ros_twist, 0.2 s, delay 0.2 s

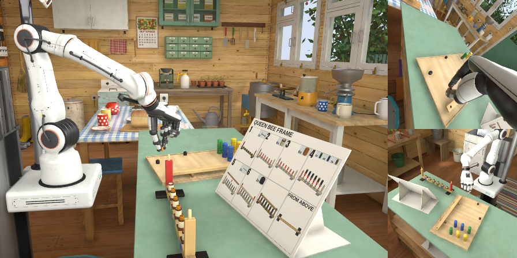R 452 17 123, 1 1 -100, 70 72 2, 0, tips 22 51 177, 23 79 178, 9 63 94, -14 59 84, -31 58 76. Base. Camera 386 -1229 486, 15 96 -23, 99 -15 1

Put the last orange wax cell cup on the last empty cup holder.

twist: {linear: {x: 0.009, y: -0.220, z: 0.087}, angular: {x: 0.01, y: 0.03, z: -0.08}}
gripper: {position: 0.000}
thumb: {thumb_x: 0.000, thumb_y: 0.000, thumb_z: 0.000}
index: {index_x: 0.000, index_y: 0.000, index_z: 0.000}
middle: {middle_x: 0.000, middle_y: 0.000, middle_z: 0.000}
ring: {ring_x: 0.000, ring_y: 0.000, ring_z: 0.000}
little: {little_x: 0.000, little_y: 0.000, little_z: 0.000}
cmd_vel: {linear: {x: 0.000, y: 0.000}, angular: {z: 0.00}}
